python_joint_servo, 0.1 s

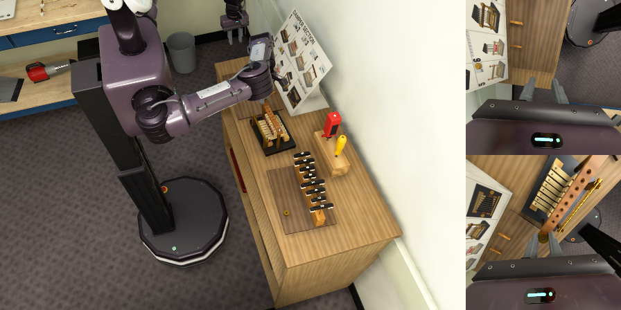R joints 98 -3 -112 73 -71 14 36, 491 63 154, 0 0 -100, -75 -66 0, 20. L joints 130 61 -130 109 -81 16 -134, 447 335 260, 0 0 -100, -100 -6 0, 33. Torso joints 840. Base. Camera 149 -869 1229, 11 54 -83, 96 -26 -4
right.servo_j([1.705, -0.057, -1.949, 1.267, -1.235, 0.240, 0.620])
right.gripper.move(0.020)
left.servo_j([2.274, 1.071, -2.272, 1.897, -1.408, 0.274, -2.346])
left.gripper.move(0.033)
torso.move(0.840)
base.move(0.000, 0.000, 0.000)

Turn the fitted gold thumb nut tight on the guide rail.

right.servo_j([1.694, -0.053, -1.935, 1.261, -1.248, 0.228, 1.082])
right.gripper.move(0.010)
left.servo_j([2.272, 1.071, -2.273, 1.897, -1.407, 0.273, -2.345])
